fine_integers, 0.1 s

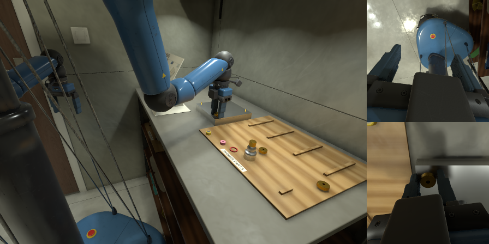R 443 -394 49, 0 0 -100, 63 78 0, 34. L 243 260 46, 0 0 -100, 25 -97 0, 94. Base. Camera -293 -485 377, 84 29 -46, 33 -94 1
44264,-39360,4929,-10400,-29612,0,3374,24254,26024,4574,-31152,-3908,45,9400,0,0,0

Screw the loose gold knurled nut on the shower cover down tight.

44273,-39361,4999,-10378,-29616,1,0,24250,26026,4574,-31153,-3908,44,9400,18,-6,2
